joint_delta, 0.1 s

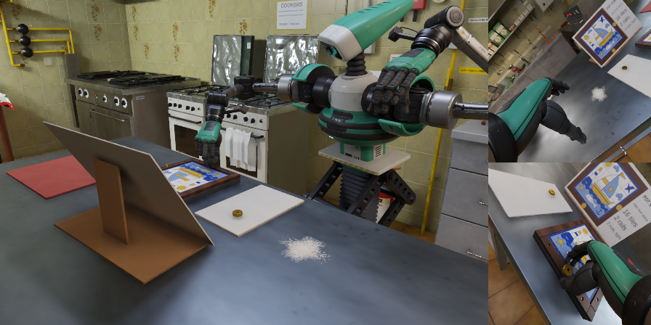R joints 93 68 -85 113 84 -53 6, 517 -196 50, 1 0 -100, 77 64 1, 34, tips 16 23 124, 24 72 125, 6 71 125, -10 42 64, -22 39 58. L joints 102 99 -46 126 96 -88 29, 379 366 307, 16 0 -99, -99 0 -16, 96, tips 15 12 123, 21 -106 124, 4 -106 125, -13 -107 122, -28 -104 102. Torso joints 219. Base. Camera 1090 847 468, -53 -78 -34, -83 56 -1

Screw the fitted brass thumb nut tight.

R500469508402716460138501t500499500i500500500m500500500r500499501l500500502 L502497503497500496500500 T498 B500500500
